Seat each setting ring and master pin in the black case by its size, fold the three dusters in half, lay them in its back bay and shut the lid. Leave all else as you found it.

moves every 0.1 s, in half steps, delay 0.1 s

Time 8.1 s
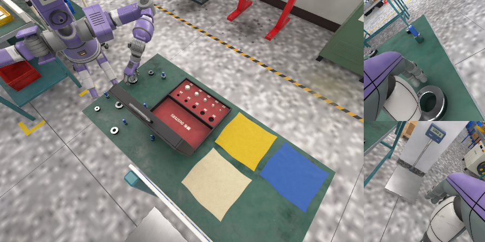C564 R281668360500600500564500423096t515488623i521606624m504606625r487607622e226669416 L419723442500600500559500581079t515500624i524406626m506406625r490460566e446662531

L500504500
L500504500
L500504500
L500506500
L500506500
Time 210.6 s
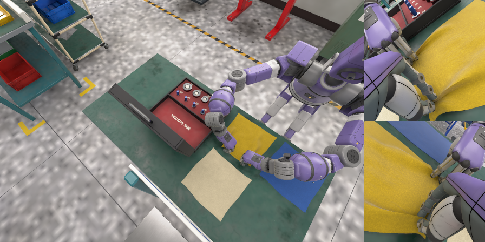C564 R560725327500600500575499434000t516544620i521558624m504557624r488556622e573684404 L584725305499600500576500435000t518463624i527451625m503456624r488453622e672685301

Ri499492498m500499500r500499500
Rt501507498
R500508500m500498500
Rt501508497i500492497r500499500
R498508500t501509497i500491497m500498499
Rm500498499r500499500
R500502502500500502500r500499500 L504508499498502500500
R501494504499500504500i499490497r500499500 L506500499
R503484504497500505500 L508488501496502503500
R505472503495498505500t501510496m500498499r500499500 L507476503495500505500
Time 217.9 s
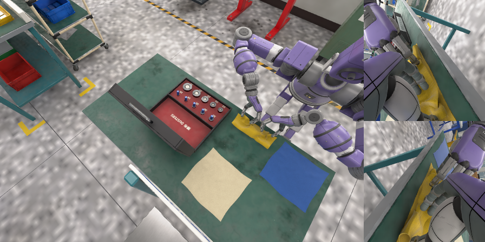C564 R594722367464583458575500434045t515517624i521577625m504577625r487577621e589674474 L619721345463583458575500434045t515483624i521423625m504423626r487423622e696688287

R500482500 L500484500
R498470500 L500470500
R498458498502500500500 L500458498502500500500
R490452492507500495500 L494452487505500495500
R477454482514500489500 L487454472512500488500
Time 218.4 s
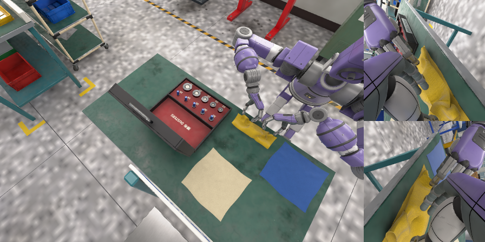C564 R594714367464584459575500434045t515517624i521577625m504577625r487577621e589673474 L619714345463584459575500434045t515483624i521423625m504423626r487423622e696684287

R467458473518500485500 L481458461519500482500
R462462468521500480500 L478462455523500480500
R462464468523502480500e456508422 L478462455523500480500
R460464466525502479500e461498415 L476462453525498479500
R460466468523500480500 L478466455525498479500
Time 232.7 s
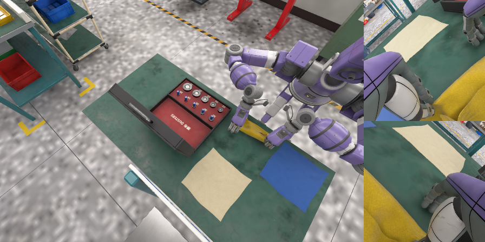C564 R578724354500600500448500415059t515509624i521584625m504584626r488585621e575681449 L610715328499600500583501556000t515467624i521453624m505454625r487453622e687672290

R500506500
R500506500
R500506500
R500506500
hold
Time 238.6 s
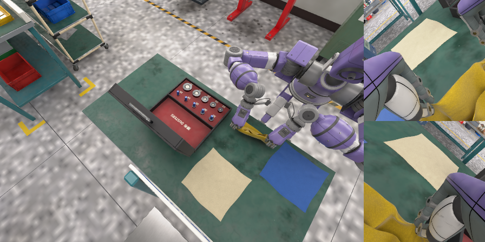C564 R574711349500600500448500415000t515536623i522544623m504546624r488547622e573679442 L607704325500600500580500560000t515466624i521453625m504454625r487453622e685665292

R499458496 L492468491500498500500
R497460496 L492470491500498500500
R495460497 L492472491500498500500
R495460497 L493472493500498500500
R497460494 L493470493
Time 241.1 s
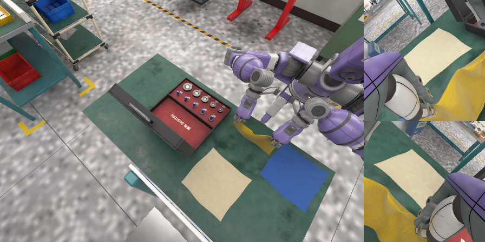C564 R573689347500600500448500415000t515536623i522544623m504546624r488547622e571671435 L603688321500600500578500563000t515466624i521453625m504454625r487453622e684657294

hold
hold
hold
hold
hold
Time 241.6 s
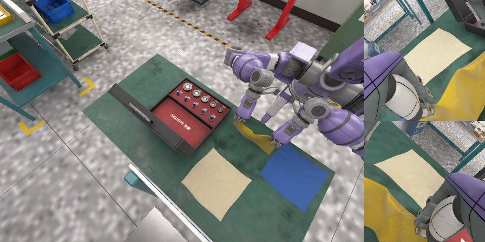C564 R573689347500600500448500415000t515536623i522544623m504546624r488547622e571671435 L603688321500600500578500563000t515466624i521453625m504454625r487453622e684657294

hold
hold
hold
hold
R492500491 L492500491
R482500481 L484500480
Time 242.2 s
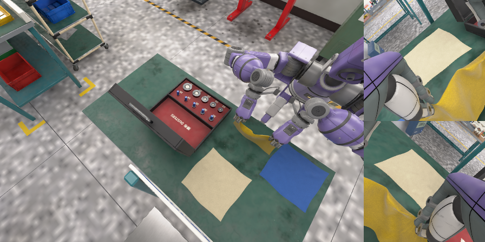C564 R573689347500600500448500415000t515536623i522544623m504546624r488547622e571671435 L603688321500600500578500563000t515466624i521453625m504454625r487453622e684657294

R475500472502500500500 L474500470502500498500
R468500465 L469500463
R462500458 L464500457
R460500454502500500500 L461500452500500500500
R457498453 L459500450502500500500e482500511
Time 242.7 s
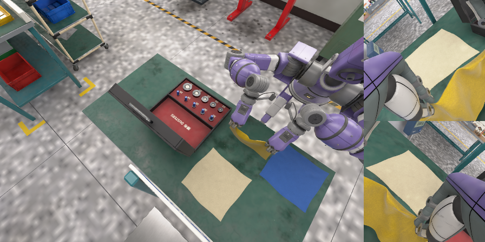C564 R565688338501600501448501415000t515536623i522544623m504546624r488547622e570671427 L596688312502600501578498563000t515466624i521453625m504454625r487453622e681658295

R458498455 L459500452502500498500e480494516
R458498455500500500500 L459500452
R458500455502500500500e506488454 L460502454
R458502455 L462504454
R463512460498500502500 L464512457498502502500
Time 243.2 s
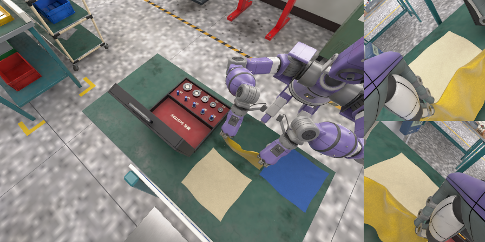C564 R554688326502600503448504415000t515536623i522544623m504546624r488547622e571669413 L585688299503600502578496563000t515466624i521453625m504454625r487453622e675658300

R485528484491500506500 L484528480495502507500
R508540511485498509500 L510540508490502512500
R526542530484498511500 L527542530489502516500
R533542539484498511500 L535542539489502516500
R533542541483498509500 L535542539489502516500
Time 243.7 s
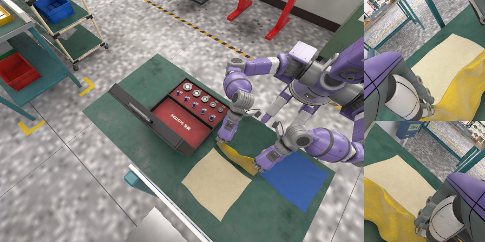C564 R551696324496600495449494414000t515536623i522544623m504546624r488547622e571675417 L583696297496600496579506561000t515466624i521453625m504454625r487453622e678664297

R533542539481498509500 L535540539487502517500
R533542539479498510500 L535540539487502517500e533522480
R533540539479498510500 L535540539487502519500e526522485
R533542541480498512500 L535542539487502519500
R535542541480498512500 L535544539487502519500
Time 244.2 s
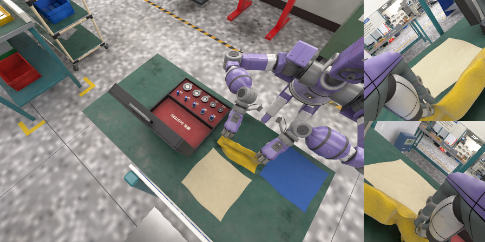C564 R560707334486596477452473417000t515536623i522544623m504546624r488547622e572682439 L592707307479596484577527558000t514466624i522453625m504454625r487453622e687671290

R535540539481498509500 L535542539487502517500
R533540539483498509500 L535540539488502514500
R528536534485498509500 L530534533490502514500e502528502
R525530528489498506500 L525530528492500512500e502522500
R518524523490498504500 L520524521493500507500
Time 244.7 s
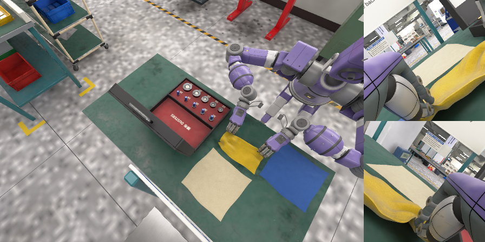C564 R569717344477589460457454422000t515536623i522544623m504546624r488547622e578685457 L601717316463589474572545552000t514466624i522453625m504454625r487453622e691680289

R513516516494498503500 L513516516495500505500
R507508507 L506508509
R502504502500500500500
hold
hold
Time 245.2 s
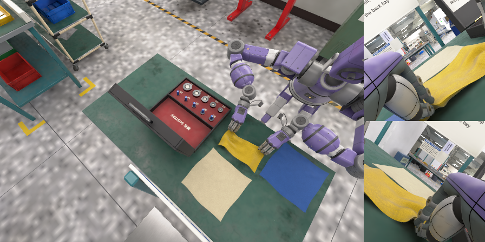C564 R572721347476587456459450424000t515536623i522544623m504546624r488547622e580684461 L604721320459586470570550551000t514466624i522453625m504454625r487453622e690684289

hold
Lr500499500
Rt501506498i499500500m500504500r499506501 Lt502489496i499502499m500497499r499493501
Rt501494501i501514503m500513501r499514501 Lt501502499i500487502m500488500r499484501
Rt500486501i500524502m500524501r500523500 Lt501512500i500477501m500477501r500477500
Rt500485501m501519501r500518500 Lt500516501i499478501m500481501
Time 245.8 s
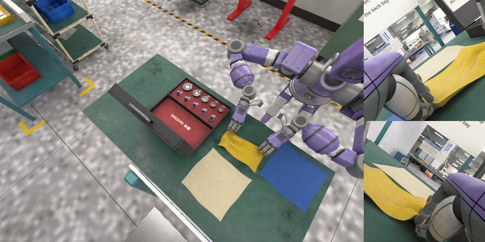C564 R572721347476587456459450424002t515535623i522551625m503553625r487556623e580684461 L604721320460587470570550551003t515465623i521447626m504447625r486443623e690684289

Ri499517500m501514500r501509499 Lt500512501i500485499m500485500r501489499
Rr500505499
Lt500501500r500498500
Rr500503500 Lr500499500
hold
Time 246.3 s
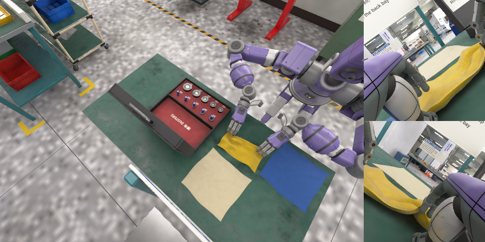C564 R572721347476587456459450424036t515521624i521572626m504572625r487572621e580684461 L604721320460587470570550551036t515479624i521428625m504428625r487427622e690684289

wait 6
R500498500 L502498500
R503488504502500500500 L505488505502502498500
R508474509504500497500 L508476509503502495500
R512462512507500495500 L512462510505500493500
R514454512511500494500 L516452509508500490500e502462498
R518444497515502491500 L518444497512498486500e513452492
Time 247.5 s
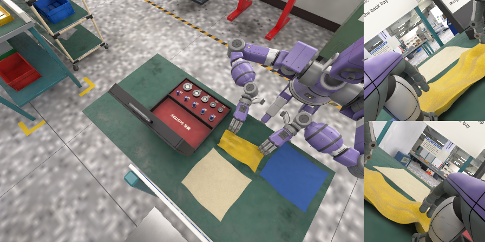C564 R573716349478588459458453422036t515521624i521573626m504572625r487573622e580682462 L606716321462588473572547551036t515479624i521427625m504427625r487427622e690681289

R519440480518502489500 L517440481513498481500e521448492
R519442468522502488500 L517442469515498479500
R519446460524502488500e463488405 L517444460517498479500
R518454454522502488500 L518452452515500479500
R519456448520502488500 L517456446513500481500
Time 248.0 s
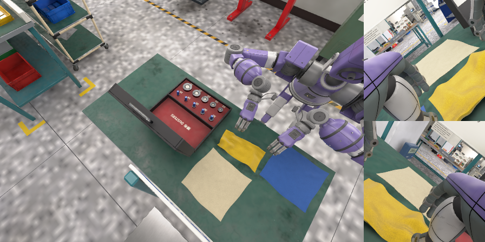C564 R579701344486596475453472416036t515521624i521573626m504572625r487573622e574680446 L611701317478596484577527557036t515479624i521427625m504427625r487427622e696669287

R518464442516504489500 L516466442512500486500
R518470438515506491500 L515472436510500486500
R517476434513506494500 L517478434508500486500
R515478434513504494500 L515480434508500488500
R515482445511504494500 L512482443507500491500
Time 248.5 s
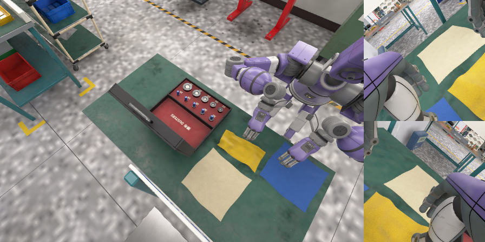C564 R584692329495600492448490415036t515521624i521573626m504572625r487573622e571675418 L616692301493600495580509559036t515479624i521427625m504427625r487427622e706664285

R512484453507504495500 L510484452507498493500
R508488464505504495500 L508488464505498493500
R506492477504502497500 L506490477501500496500
R502494487 L502494487e504488499
R501498496500500500500e502490498 L501498496500500500500e504492499
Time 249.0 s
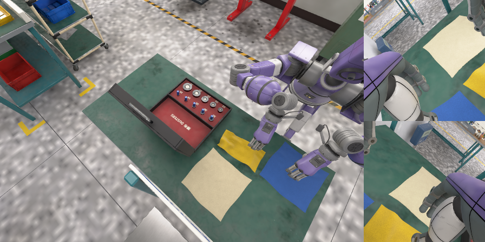C564 R587688317500600500445500416036t515521624i521573626m504572625r487573622e574671402 L619688289500600500580500559036t515479624i521427625m504427625r487427622e709663284

Re500492502
hold
hold
hold
B501498500
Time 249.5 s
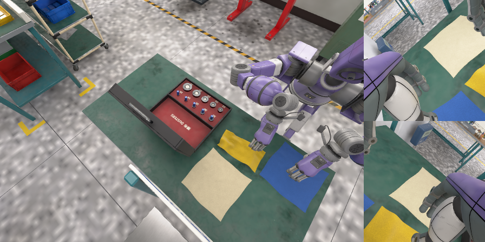C564 R587688317500600500445500416036t515521624i521573626m504572625r487573622e574670401 L619688289500600500580500559036t515479624i521427625m504427625r487427622e709663284

B503493500
B506487500
B509480499
B512474499
B514469499
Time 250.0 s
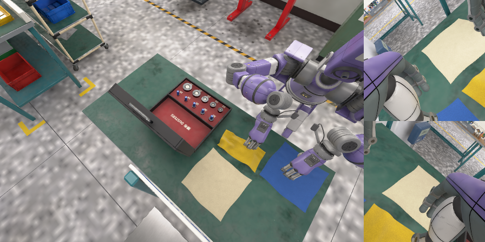C564 R580688319500600500445500417036t515521624i521573626m504572625r487573622e568670403 L612688291500600500580500559036t515479624i521427625m504427625r487427622e704663286

B515467499
B515467499
B514468499
B513471500
B512475500
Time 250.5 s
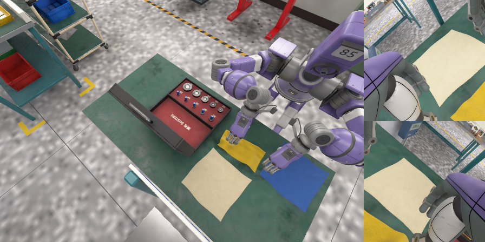C564 R561688325500600500445500417036t515521624i521573626m504572625r487573622e550670409 L593688297500600500581500559036t515479624i521427625m504427625r487427622e685663291

R500500500 B509481499
B505488499
hold
hold
hold
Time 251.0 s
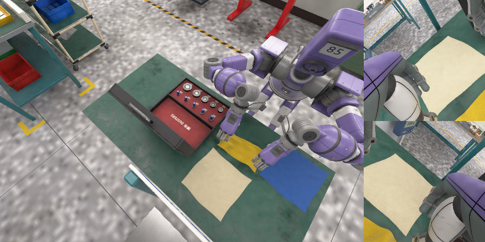C564 R553688328500600500445500417036t515521624i521573626m504572625r487573622e540670412 L585688299500600500581500559036t515479624i521427625m504427625r487427622e675662294

hold
hold
hold
hold
R492506491t500498500i500502499m500503500r500502500 L492506491t500502500i500498500m500498500r500497500
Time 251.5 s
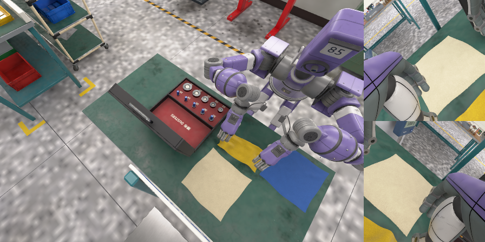C564 R554688328500600500445500417036t515521624i521573626m504572625r487573622e541670412 L586688299500600500581500559036t515479624i521427625m504427625r487427622e675663294

R485514484t500492500i500507499m500508500r500508500 L485514482t500508500i500492500m500492500r500492500
R477522475t500487500i500513500m500513500r500513500 L477522474t500513500i500487500m500487500r500487500
R474524468t500488500m500511500r500512500 L472524468m500489500r500489500
R469528463r500507500 L467528463t500507500
R467532461 L465530459
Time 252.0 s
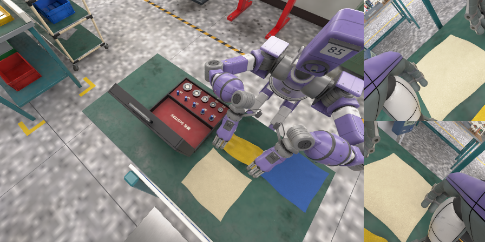C564 R549692321500600500445500417061t515509624i521585626m504585625r487586622e541672410 L580693293500600500581500559061t515491625i521415625m504415625r487414622e672665294

R465534459i500501500 L462532458
R465532459 L462532458
R465532459 L462534458e469512507
R465534459e512506474 L462532458e471508509
R464534457 L462532458
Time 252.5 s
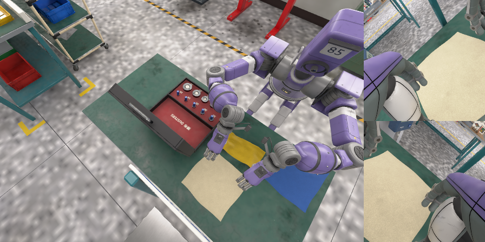C564 R539702310501600500445500417064t515507624i521586626m504586625r487587622e544676403 L570702281500600501581500559063t515493625i521414625m504414625r487413622e664669296

R465530459 L465532459
R465534459 L464534457
R467536459 L462534458
R472544466 L468542465
R477550475 L477548474
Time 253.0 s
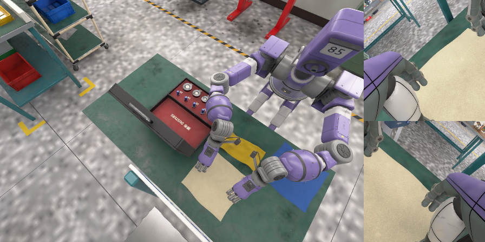C564 R529711299501600500445500417064t515507624i521586626m504586625r487587622e549678394 L560711270500600501581500559063t515493625i521414625m504414625r487413622e653673300

R487548486 L487550486
R497544494 L495544495
R500534498 L500536498
R500524500 L500524500
R500512500 L500514500
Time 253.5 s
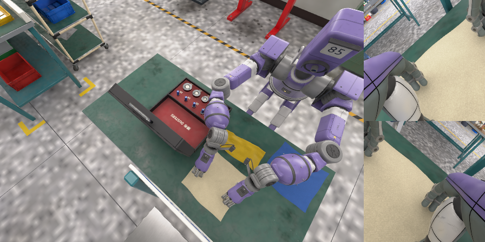C564 R527723296500600500445500417064t515507624i521586626m504586625r487587622e551684391 L557723267500600500581500559063t515493625i521414625m504414625r487413622e649679303

L500504500
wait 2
R500502500 L500502500
R500504500 L500504500
R500506500 L500506500
R500506500 L500506500
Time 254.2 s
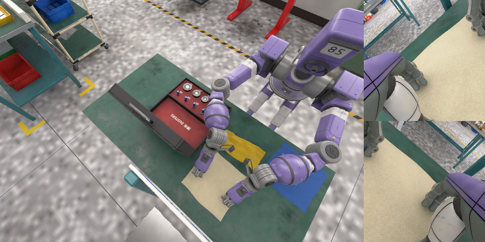C564 R527724296500600500445500417064t515507624i521586626m504586625r487587622e551685391 L557724267500600500581500559063t515493625i521414625m504414625r487413622e649680303

R500506500 L500508500
R500506500 L500508500
R500508500 L500510500
R500510500
R500510500502500500500
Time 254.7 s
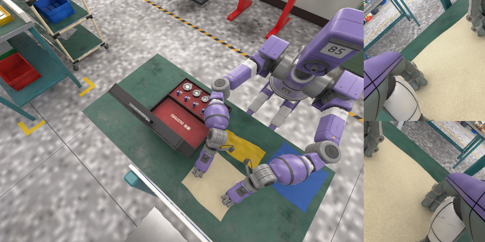C564 R527725296500600499445499417064t514507624i521586626m504586625r487587622e551685391 L557725267499600500581501559063t515493624i521414625m504414625r487413622e649681303

Rt501500501m499501501
Lm500499501
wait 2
Rt501503500i500496500m500495500r500495500 Lt500495500i500506500m500505500r500505500
R498510500
Ri500495500r500495500 Lr500505500
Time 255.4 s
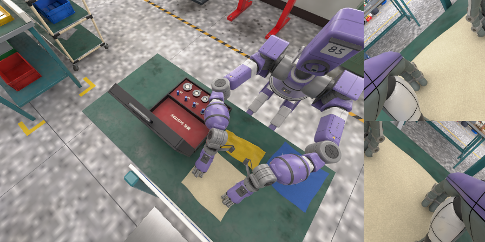C564 R527725296500600500445500417063t514508625i521586626m504586625r487586622e551685391 L557725267499600500581501559063t515493624i521415625m504414625r487414622e649681303

R498508502i500495500m500495500r500495500 Li500505500m500501500r500505500
Rt501504500i500495500r500495500 Li500505500r500505500
Ri500495500m500495500r500495500 Li500505500r500505500
R500510500t500504500i500495500m500495500r500495500 L500508500i500505500m501500500r500505500
Rt500504500i500495500r500495500 Li500505500r500505500
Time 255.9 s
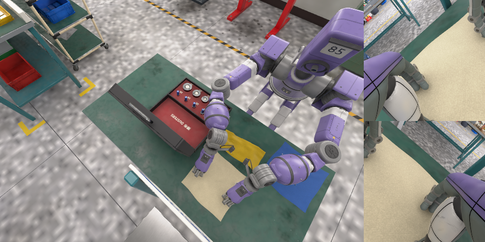C564 R527725296500600500445500417058t515508625i521578626m504584625r487577622e551685391 L557725267499600500581501559058t515492624i521424625m504414625r487423622e649681303

Ri500494500m500499500r500495500 Lt500495500r500505500
Ri500494500r500495500 Lt500495500i500505500r500506500
Rt501505500i500494500r500495500 Lt501494500r500506500
R500508502t501505500i500498500r500494500 L500510500i500505500r500506500
Rt501506500i500498499r500494500 Lt501494500i500501500r500506500
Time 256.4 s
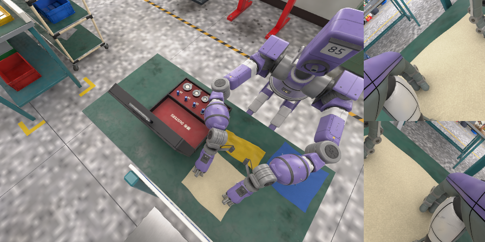C564 R527725296500600499445499417054t514510625i521574626m504583626r487570622e551685391 L557725267499600500581501559054t514489624i521426626m505414625r487431622e649681303

Rt500506500r500494500 Lr500506500
R498510500t500506500r500494500 Lt500494500r500506500
Rt500506500i500499500r500494500 Lr500506500
R498508498r500494500 L500510500t500494500r500506500
Rt500502500r500494500 Lr500506500
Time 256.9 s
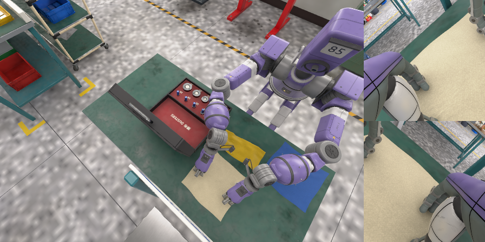C564 R527725297500600500445500417051t515513625i521572625m504584625r487560622e551685391 L557725267499600500581501559053t515487625i521425626m505414625r487440622e649681303

Rt501506500i500498500m500498500r500514500 Lt501493500r500506500
R498508500t501511499i500495499m500497500 Lt501496499i500503499m499501500r500489500
Rt501515498i500494499m500496500 L500508500t501491499i500506499m499502500r500480499
Rt501515498i500494499m500495499r500504499 Lt501487498i500509499m500504500
Rt501512498i500495499m500494499r500499500 L500508498t501487499
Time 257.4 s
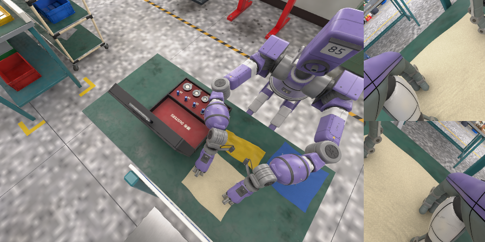C564 R527725297500600500445500417043t515518624i521568625m504583625r487571622e551685391 L557725267499600500581501559050t515485624i521426625m504415625r487436622e649681303

Rt500507499i500496500m500493500r500497500 Lt501489499i500508499m500505500r500499500
Ri500497500r500497500 L502510500t500493499i499508499m500505500r500503500
R500508500t500504499i500497500m500494500r500497500 Lt500495499i499508499m500505500r500504500
Rt500504499i500497499m500493499r500496500 Lt500496499i500508498m500505499r500504500
L504510501t500497500i500508499m500505500r500503500
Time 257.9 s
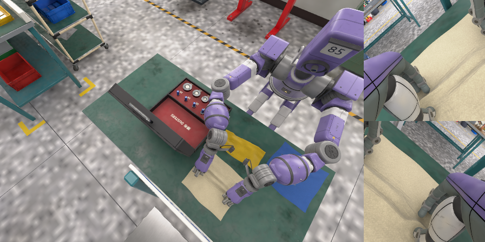C564 R527725296500600499445499417026t516530623i521562624m504580625r487569622e551686391 L557725267499600500581501559030t516470623i521431625m504419625r487429621e649681303

Rt500502500i500498500
R501508504m501494500 Lt500498500i500508499m500503500r500502500
Rt500501500m501494500r500499500 Lt500497499i500509498m500503499r500503500
R500510502t500502500i500498500m501493500 Li499510498m500503499
Rr500498500 Lt500497500i499509498r500502500
